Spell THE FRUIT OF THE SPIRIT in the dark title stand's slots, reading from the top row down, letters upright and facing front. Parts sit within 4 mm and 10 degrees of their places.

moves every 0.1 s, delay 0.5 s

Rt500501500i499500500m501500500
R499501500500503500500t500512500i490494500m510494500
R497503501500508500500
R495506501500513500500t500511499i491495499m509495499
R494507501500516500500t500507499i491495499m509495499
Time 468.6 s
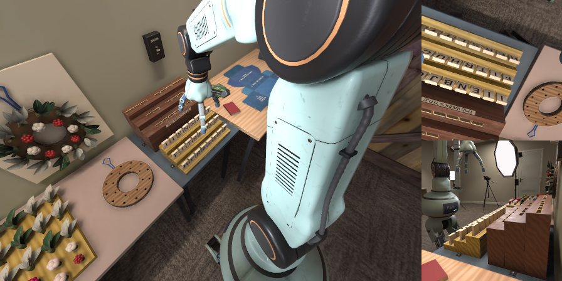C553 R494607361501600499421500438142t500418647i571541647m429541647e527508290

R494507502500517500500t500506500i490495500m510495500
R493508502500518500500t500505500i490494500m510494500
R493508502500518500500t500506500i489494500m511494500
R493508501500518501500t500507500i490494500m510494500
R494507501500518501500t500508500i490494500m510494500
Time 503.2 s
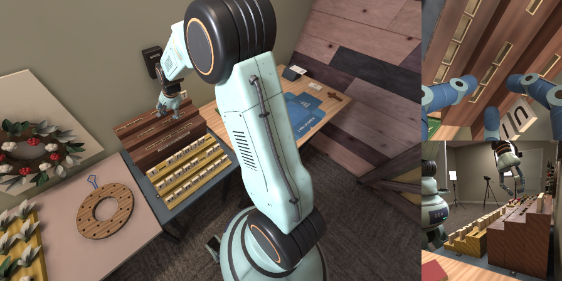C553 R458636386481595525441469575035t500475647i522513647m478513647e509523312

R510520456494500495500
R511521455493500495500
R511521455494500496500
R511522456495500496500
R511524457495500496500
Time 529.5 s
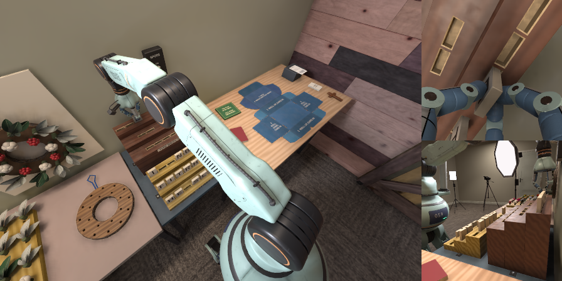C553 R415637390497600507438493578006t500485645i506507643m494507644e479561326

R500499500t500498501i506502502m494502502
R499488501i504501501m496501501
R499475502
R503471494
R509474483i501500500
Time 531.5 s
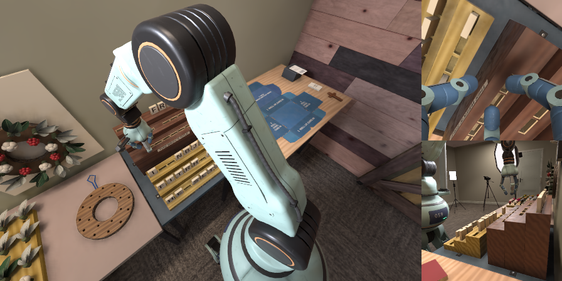C553 R438642343498600504438496578033t500475647i521512646m479512647e495524302

R519530465
R516531471498500499500
R513531477
R509527485
R507522490
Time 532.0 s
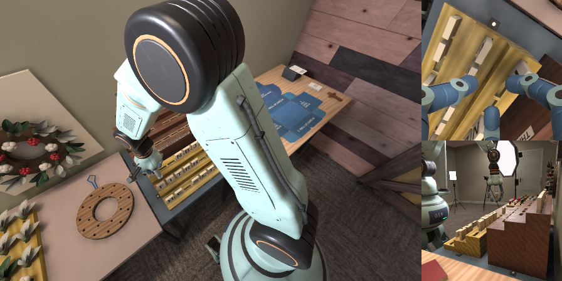C553 R449654321499600502438498578033t500475647i521512646m479512647e495522297

R504513495
hold
hold
hold
hold
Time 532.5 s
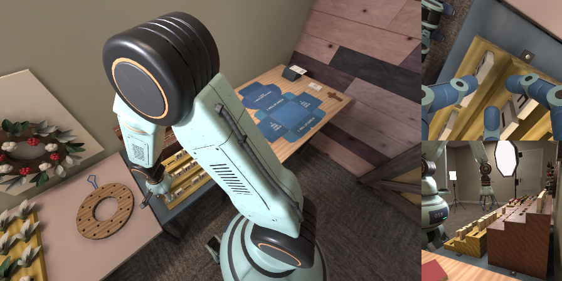C553 R456670308500600500438500578033t500475647i521512646m479512647e487528297

R499508500
R500517500
R500519500
R500517500
R500510500
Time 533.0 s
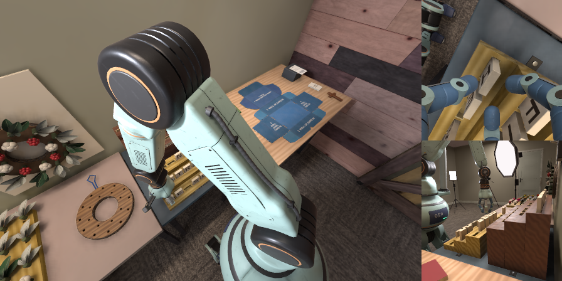C553 R457673307500600500438500578033t500475647i521512646m479512647e486528298

hold
R500500500
Rt500506500i495497500m505497500
Rt500512500i490494500m510494500
Rt500512500i490494500m510494500
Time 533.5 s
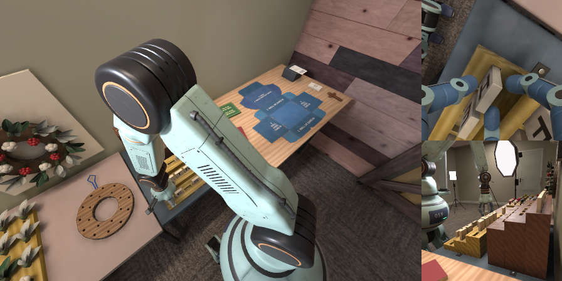C553 R457681307500600500438501578033t500475647i521512646m479512647e481535300

Rt500504498i495497498m505497498
Rt500512493i485491490m516491490
Rt500522486i474485480m526484480
R500498500t500526484i471482477m528482477
R500489500t500527483m524482479
R500479501i479482481
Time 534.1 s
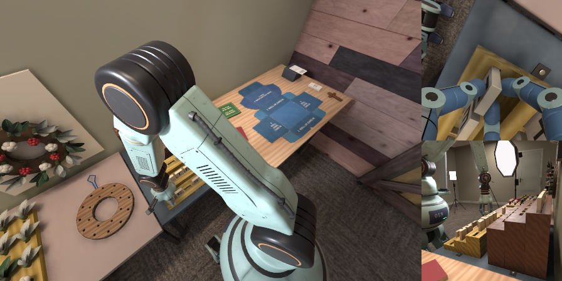C553 R457681307500600500438500578016t500484647i514509647m486509647e481535300

R498468503i477483479
R495460507
R489459516501500501500
R482460526
R477464533501500500500m522481479
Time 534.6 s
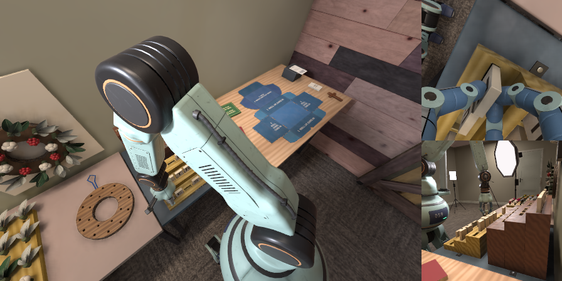C553 R457674307500600500438500578005t500486645i505507642m494507643e484531299

R474468538501500501500
R472472540502500501500
R472476540502500501500
R471477541502500501500
R472477541502500502500t500527483m521480480
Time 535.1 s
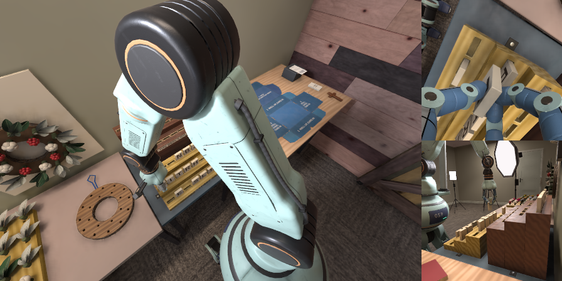C553 R448653320499600501438498578005t500486645i505507642m494507643e496521296

R472477541502500502500
R472478540502500502500
R471478541503500502500
R471479542
R470484543502500501500
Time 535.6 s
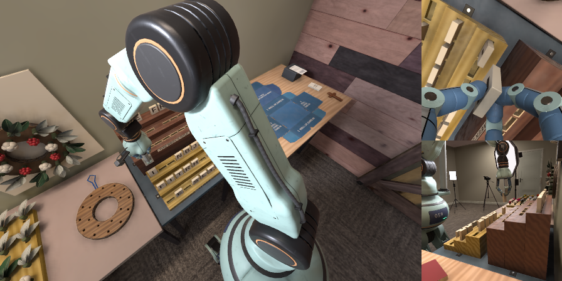C553 R434640341497600504438495578005t500486645i505507642m494507643e494525301

R470490544
R473497541502500501500i478482479m520479480
R476504536
R482508528
R488509520
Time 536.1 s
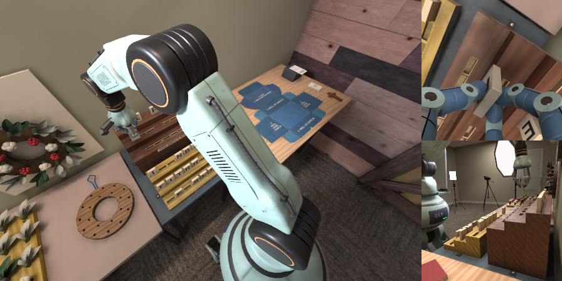C553 R418629364495600507438492578005t500486645i505507642m494507643e486536311

R494505510
R498502503
hold
R500500500500500501500i478481478m519478481
hold
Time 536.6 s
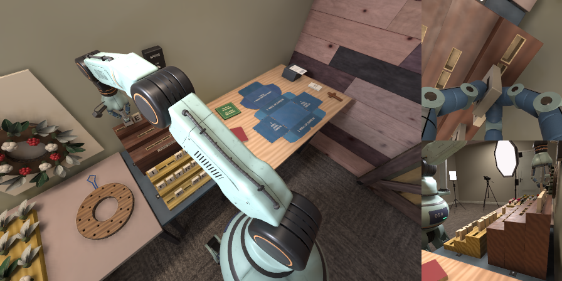C553 R407631381494600508438491578005t500486645i504507642m493507643e477558321

hold
hold
R499501499502497498500
R498503499503495497500
R498505499502496498500
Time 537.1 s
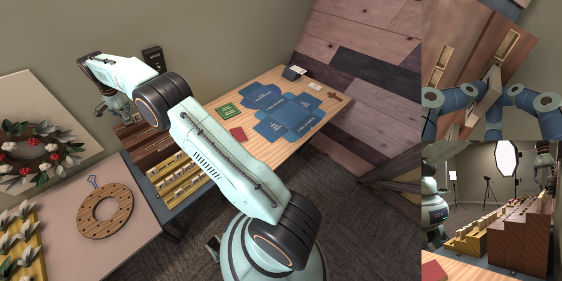C553 R407632382493599508438490578005t500486645i504507642m493506643e477558322

R499506499
R500506500
R500506500
R500505500t501527482i479481478m518478481
R499505501
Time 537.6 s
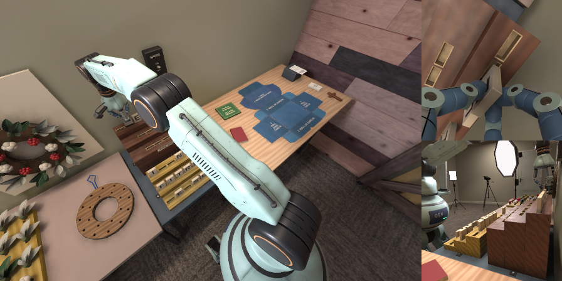C553 R406633382496599511434489574005t500486645i504507642m493506643e476559321

R499505502
R498505502
hold
Rt501527482m518478482
hold
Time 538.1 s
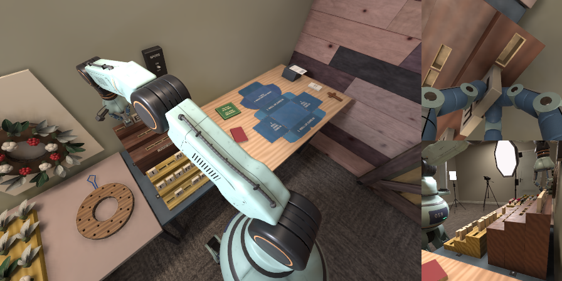C553 R406636382496599511434489574005t500486645i504507642m493506643e475560322

hold
Rt500519489i485488487m514487489
Rt500505498i496497498m503496498
Rt500498500i501501500m499501500
Rt500497500i503502500m497502500
Rt500494500i508503500m493504500
Rt500492500i511503502m491504501
Rt500493501i512503504m491503503
Rt500497501i509502503m493502502
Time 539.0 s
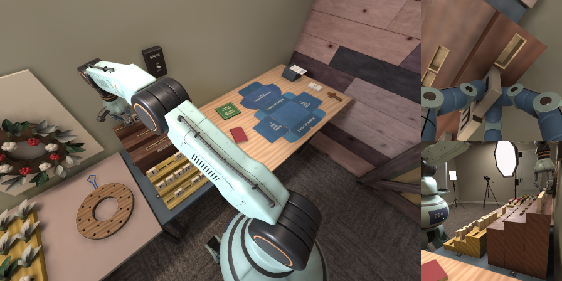C553 R406637383496599510434490574007t500484646i504507643m492506644e475562322

R500496500t500499501i507502502m495502502
R499484501
R501472500
R507467494
R515472486m499500500
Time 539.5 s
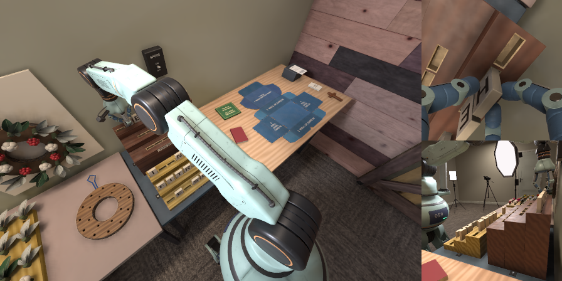C553 R405637383496599511434489574027t500475646i516511645m483511645e475562322

R527488476499500500500
R536506470
R539518470498501499500
R538525471
R535528472497501498500
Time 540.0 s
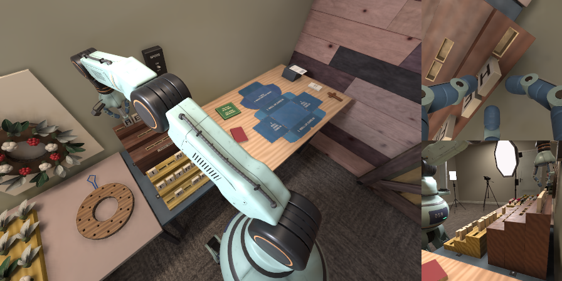C553 R407625381496599511434489574033t500475647i521513646m479512647e479552319

R535528472497502498500
R536529472497502498500
R536528473497501498500
R536528473496501499500
R534527474497502499500
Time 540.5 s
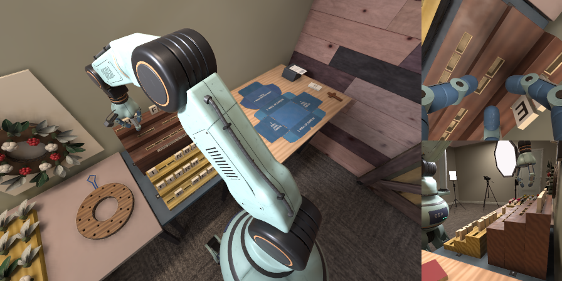C553 R426632365496600509434491575033t500475647i521513646m479512647e491532310

R535528473497502498500
R534528473
R530526477
R527524479499501499500
R520520484
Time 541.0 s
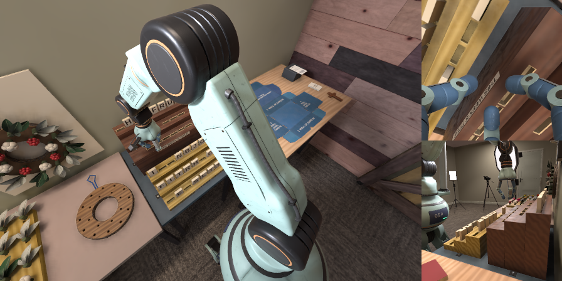C553 R446647350498600503437496577033t500475647i521513646m479512647e497526307

R512515490499500500500
R506508495
hold
R500500500
hold
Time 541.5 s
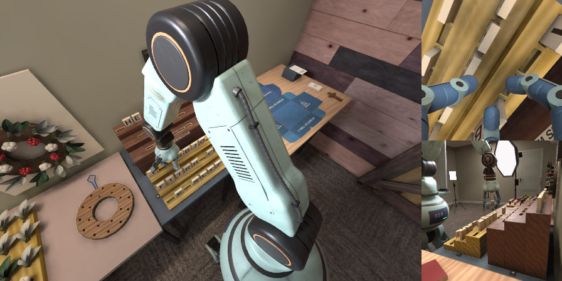C553 R463663335500600501438499579033t500475647i521513646m479512647e498525307

R500503500
R500510500
R500517500
R500519500
R500516500
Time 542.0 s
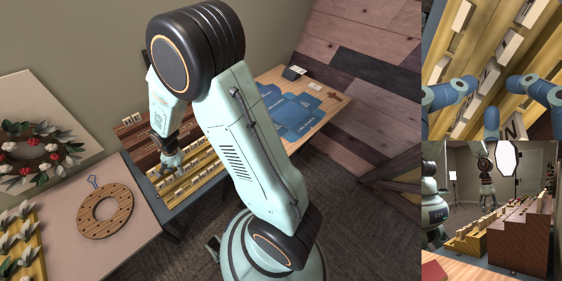C553 R465665334500600500438500579033t500475647i521513646m479512647e497526308

R500509500
hold
hold
Rt500509500i494496501m507496500
Rt500512500i491494501m511494500
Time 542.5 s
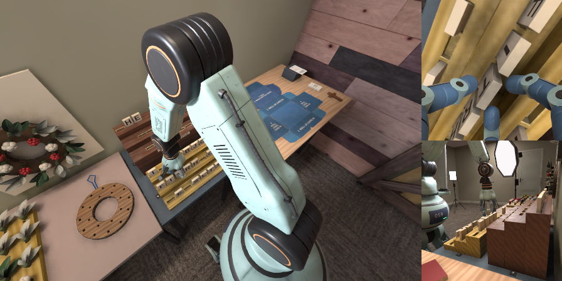C553 R465672334500600500438500578033t500475647i521513646m479512647e493531311

Rt500512500i490494500m511494500
Rt500505498i493496497m507496497
Rt500514492i483490489m516490489
Rt500522486i474484480m525484480
R500497500t500526483i473483478m527482477
R500487500t500527482i478482480m523482479
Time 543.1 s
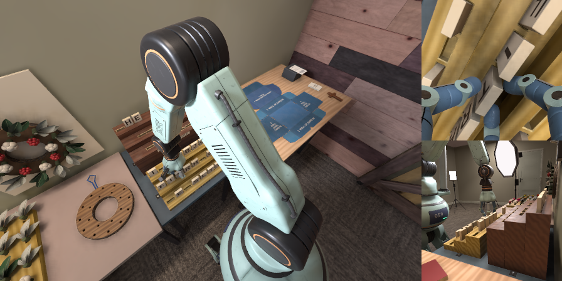C553 R465673334500600500438500578019t500484647i516509647m485509647e493531312

R499477501t500526483i476482478m524482477
R497467502m524482477
R491461504
R479461510501500501500
R468467517
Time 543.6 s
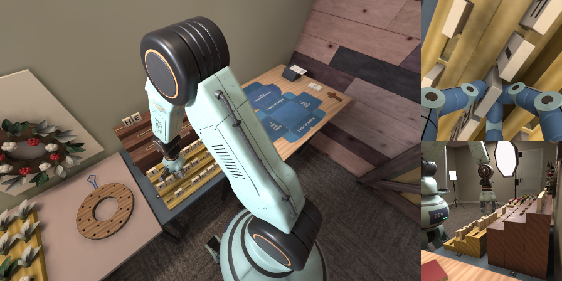C553 R465672334500600500438500578006t500486645i506507643m494507643e494530310

R460473521502500501500
R456478523502500502500
R456480522502500502500
R457480522503500502500
R457480523503500503500
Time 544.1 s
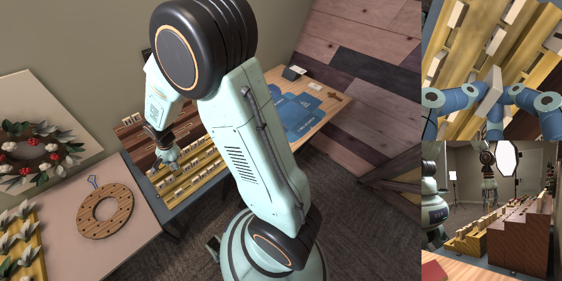C553 R458653338499600501438498579005t500487645i505508643m494508643e500522304

R456480523503500503500
R456480522503500502500
R456480523503500502500
R456480524502500502500
R458483524502500502500
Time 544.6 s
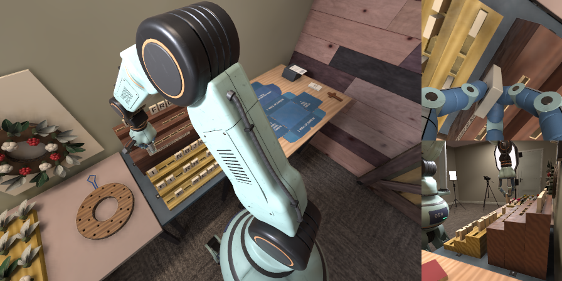C553 R432640352495600506438493578005t500487645i505508643m494508643e493528306

R463492525502500502500
R470501525
R479507522
R488508516
R495505508
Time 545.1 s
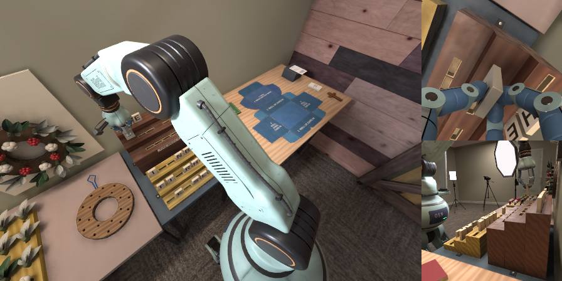C553 R410630364493599509439489578005t500487645i505508643m494508643e481542312

hold
R500500500501499501500
hold
hold
hold
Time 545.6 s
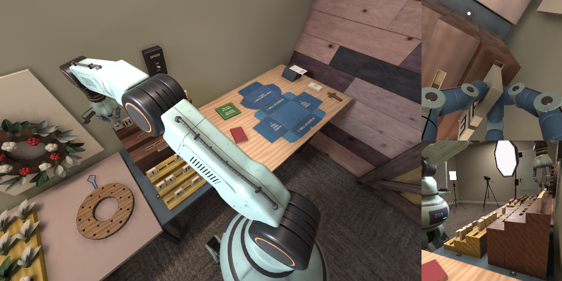C553 R398631375492599510439487578005t500487645i505508643m494508643e473559318

R499502500
R499505500
R499506501
R500506501
R500505500
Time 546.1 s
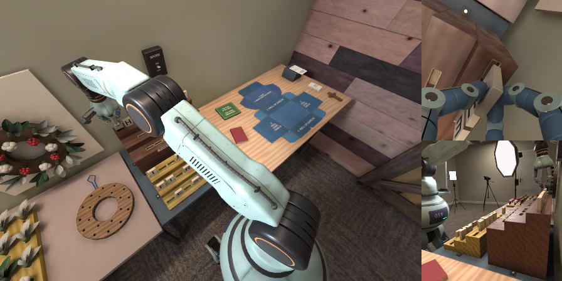C553 R398632375491599511438486577005t500487645i505508643m494508643e474558317

R500505499
R500505500
R499505502
R498504503
R498504503
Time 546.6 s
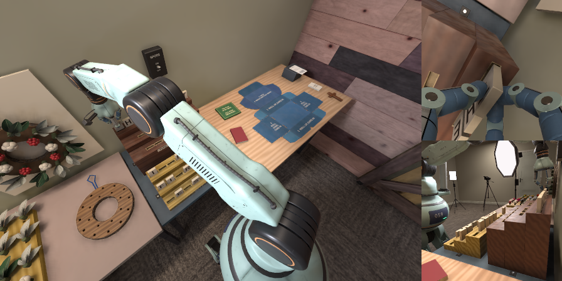C553 R398634375491599511438486577005t500487645i505508643m494508643e473559318

R498504502
hold
hold
R500500500500500500500
hold
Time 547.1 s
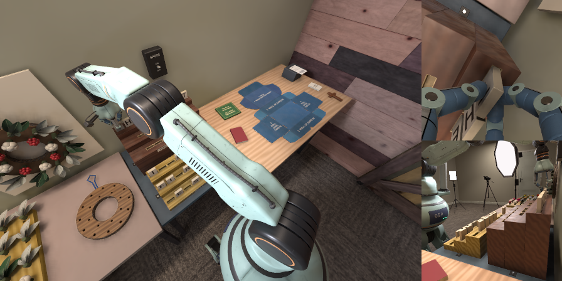C553 R397637376491599511438486577005t500487645i505508643m494508643e472561319

hold
hold
hold
Rt500515492i486488489m514489489
Rt500501499i498499499m502499499
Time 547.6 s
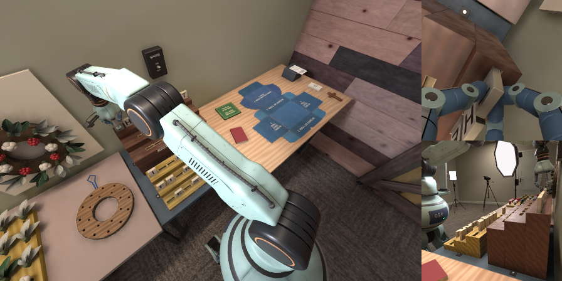C553 R398637375492599510438487577005t500487645i505508643m494508643e472562319

Rt500498500i502501500m498501500
Rt500496500i504502500m496502500
Rt500493500i509503501m491503501
Rt500491500i513503502m487503502
Rt500494501i511502503m489502503
Rm494501502
R499494501t500499501i504501501m497501501
R498481503i502501501m498501501
R502471500
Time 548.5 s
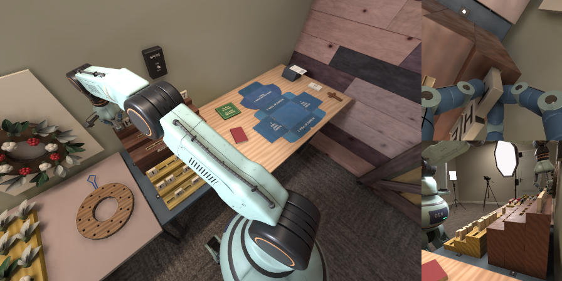C553 R397637376492599511438486577017t500480645i511510644m488510644e472562318

R510468491
R519474481
R530491472
R538508467
R540519466498501499500
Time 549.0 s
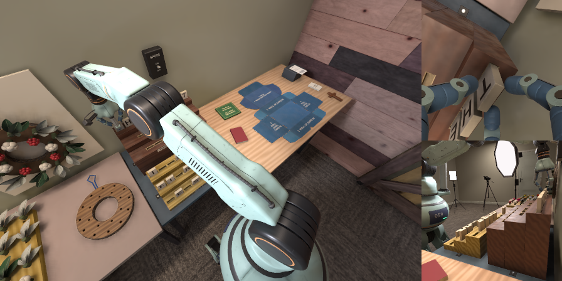C553 R397632376492599511438486577032t500475646i521512646m479512646e473560318

R539526466497501498500
R537528468498500497500
R537528468498500497500
R537528468497500498500
R537528468496500498500
